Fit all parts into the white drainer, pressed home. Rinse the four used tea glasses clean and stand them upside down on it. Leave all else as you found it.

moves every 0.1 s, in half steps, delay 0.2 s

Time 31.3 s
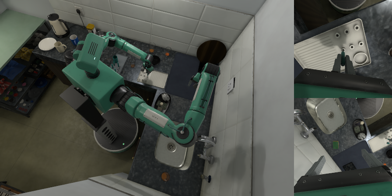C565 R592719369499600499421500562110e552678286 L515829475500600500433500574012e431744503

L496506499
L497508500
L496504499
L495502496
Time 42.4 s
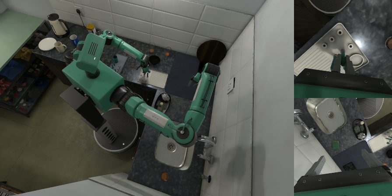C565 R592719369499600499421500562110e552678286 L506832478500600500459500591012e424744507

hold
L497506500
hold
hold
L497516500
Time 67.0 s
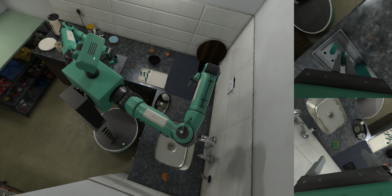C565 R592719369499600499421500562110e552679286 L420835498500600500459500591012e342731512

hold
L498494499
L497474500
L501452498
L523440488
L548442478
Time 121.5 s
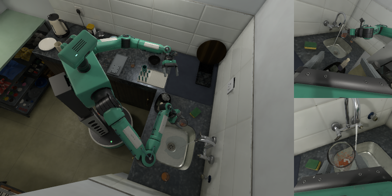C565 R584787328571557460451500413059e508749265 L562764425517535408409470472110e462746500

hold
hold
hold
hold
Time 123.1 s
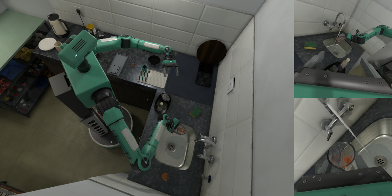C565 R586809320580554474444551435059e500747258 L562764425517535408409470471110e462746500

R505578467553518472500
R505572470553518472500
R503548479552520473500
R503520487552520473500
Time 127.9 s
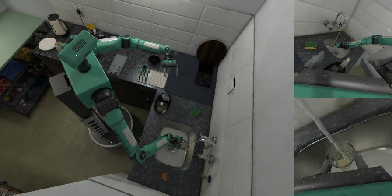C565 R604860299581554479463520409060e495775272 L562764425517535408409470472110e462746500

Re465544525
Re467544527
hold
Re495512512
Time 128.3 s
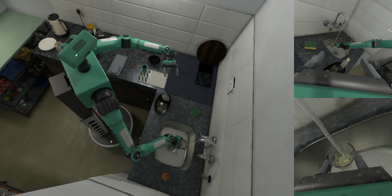C565 R604860299581554479463520409060e486784276 L562764425517535408409470472110e462746500

R497496500
hold
hold
hold
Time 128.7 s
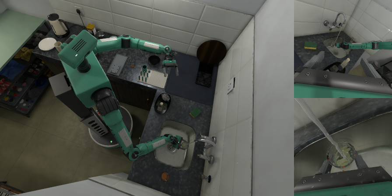C565 R604861299581554479463520409060e483788278 L562764425517535408409470472110e462746500

hold
hold
hold
hold
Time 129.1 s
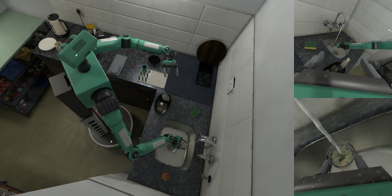C565 R604861299581554479463520409060e483788278 L562764425517535408409470472110e462746500

hold
hold
R492494503
R461492512
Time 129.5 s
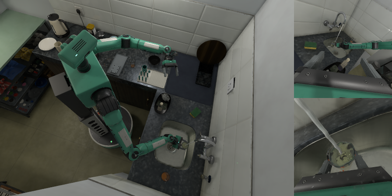C565 R604861299581554479463520409060e483788278 L562764425517535408409470472110e462746500

R431490522501502498500
R425482526514508493500
R438472526528514489500
R463464521540520484500
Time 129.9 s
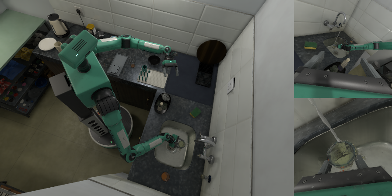C565 R595860302581554479462522410060e478787275 L562764425517535408409470472110e462746500

R487460518550526482500
R495460515552528482500
R494460516552528482500e455542543
R493460515551528480500e454544550
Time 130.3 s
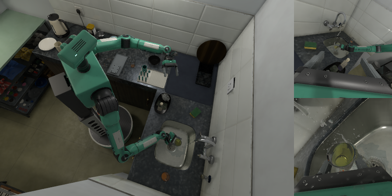C565 R588852306584551482453553430060e466791275 L562764426517535408409470471110e462746500

R494458513552528479500
R499464507551524478500
R503468503551522475500
R504470501552522473500
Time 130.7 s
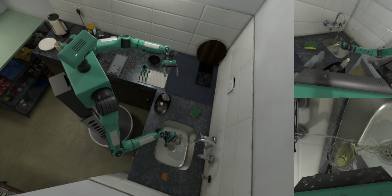C565 R588844309588545483452581468060e455800284 L562764426517535408409470472110e462746500

R503472500552522473500
R503470497552520473500
R503470497553520475500
R503472497551520475500
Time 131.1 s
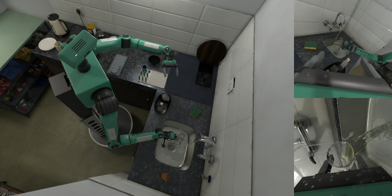C565 R589838309593534484468594511060e448808299 L562764425517535408409470472110e462746499

R501472498551522475500
R501476498544518480500
R501480498533514483500
R498488499516508490500
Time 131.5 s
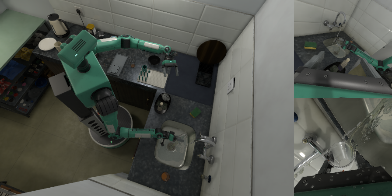C565 R590832308595523481489586551059e445814319 L562764425517535408409470472110e462746499

R497496500505502497500
hold
R497496500497498500500
R496502502486494507500
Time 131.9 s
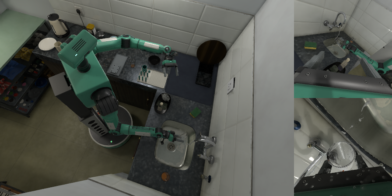C565 R591831308596520478497579561059e446815327 L562764425517535408409470472110e462746499

R495510503473490513500
R495516503460484519500
R493520505451480524500
R492522503447478525500
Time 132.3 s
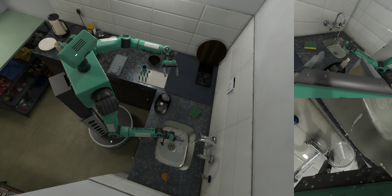C565 R590833308595524481488587548059e445814322 L562764426517535408409470472110e462746499

R492522503448478524500
R492524503448478524500
R492522503448480524500
R490522502449480525500
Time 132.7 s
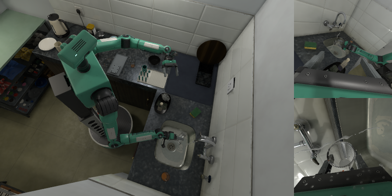C565 R589839309592535484466594507059e447809302 L562764425517535408409470472110e462746499

R492524501449478525500
R495528496446476523500e544464445
R499530492446474520500e546466455
R500532487449472520500e548464459
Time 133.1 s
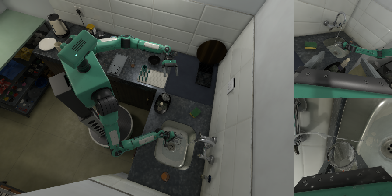C565 R588845309587546483451580464059e454801285 L562764425517535408409470471110e462746500

R502532486450472518500e548464465
R502534486448472518500
R505532485450474518500
R523528480457476516500
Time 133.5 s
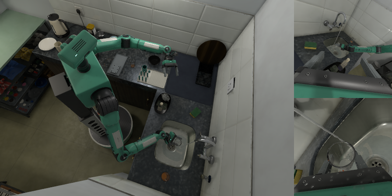C565 R588853306584551482454550427059e464793276 L562764425517535408409470471110e462746500

R546524477466482513500
R566514475481490507500
R569504478
R543496487
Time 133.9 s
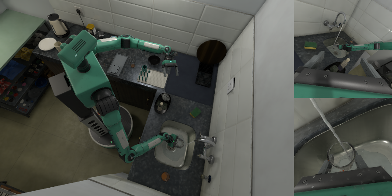C565 R596860301582554479463520409059e476787274 L562764425517535408409470471110e462746500

R511494496
hold
hold
hold
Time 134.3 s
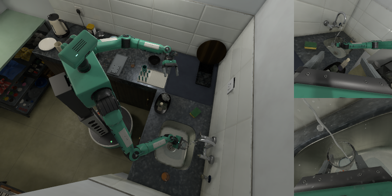C565 R604860299581554479464520409059e484787277 L562764425517535408409470472110e462746500

hold
hold
hold
hold
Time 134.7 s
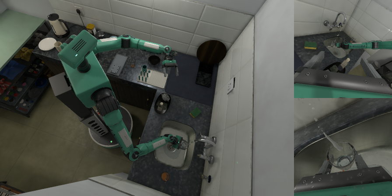C565 R604860299581554479464520409059e484787277 L562764425517535408409470471110e462746500

hold
hold
hold
hold
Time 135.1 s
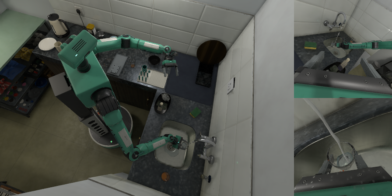C565 R604860299581554479464520409059e484787277 L562764425517535408409470472110e462746500

hold
hold
hold
hold
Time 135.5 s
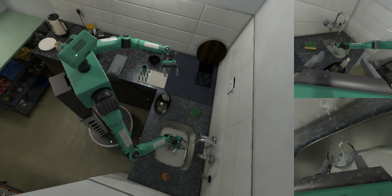C565 R604860299581554479464520409060e484787277 L562764425517535408409470472110e462746500

hold
hold
hold
hold
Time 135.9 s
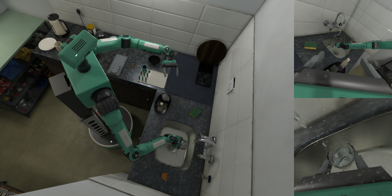C565 R604860299581554479464520409060e484787277 L562764425517535408409470472110e462746500

hold
hold
hold
hold
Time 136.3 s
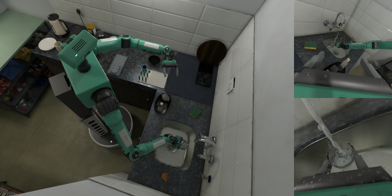C565 R604860299581554479464520409060e484787277 L562764425517535408409470472110e462746500

hold
R462492510
R428490520497500500500
R417484524485502505500
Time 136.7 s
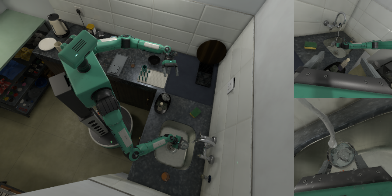C565 R604860299581554479463520409060e484787277 L562764425517535408409470472110e462746500

R424478522471502512500
R444474516455502519500e510496501
R461470512444504526500e527504518
R468466512438506529500
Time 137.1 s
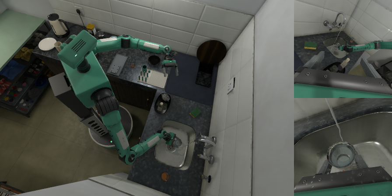C565 R587857304577556470462503408060e477785271 L562764425517535408409470471110e462746500

R470466511438506529500
R468464510438504529500
R467462511441504529500
R467462514443506533500
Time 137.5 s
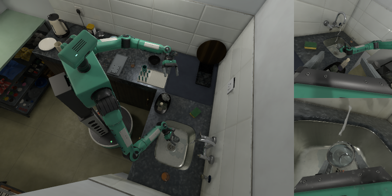C565 R581852306566552446463460416060e483786276 L562765425517535408409470472110e462746500

R467464514453510536500
R471480515489516538500
R474496518524524539500
R476504519541528541500
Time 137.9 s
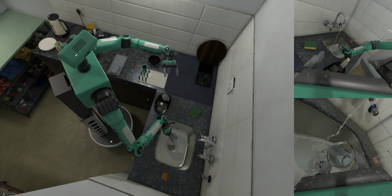C565 R573844308549542423477421443060e489788283 L562765426517535408409470472110e462746500

R477506520548528536500e500516521
R482504524553528524500
R488504526556528514500
R492504528560526504500
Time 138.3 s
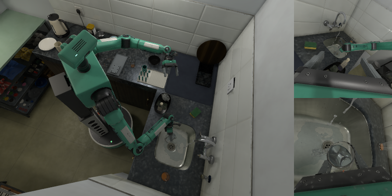C565 R569846313518574436484438424060e490790286 L562764425517535408409470472110e462746500

R497502529559526495500
R499500528559526490500e460524510
R502500528559526487500e453528515
R505498528555524479500e444530516
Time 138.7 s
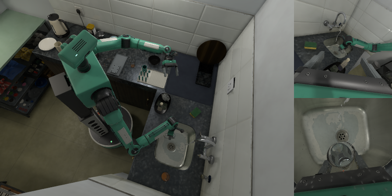C565 R568847319507596473467477409060e484794287 L562764425517535408409470472110e462746500

R512496526549524468500
R516494521544526461500
R520492517542528457500e423534534
R524490512539528454500e424536546
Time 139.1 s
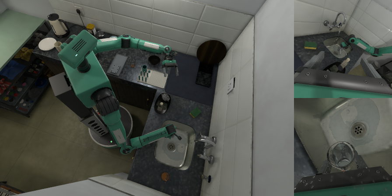C565 R570848325524596511450522416060e471800290 L562764425517535408409470472110e462746500

R524490502533532455500e430534554
R528490482518538457500e443530564
R534492463504544459500e457530581
R535492453497548461500e472530600
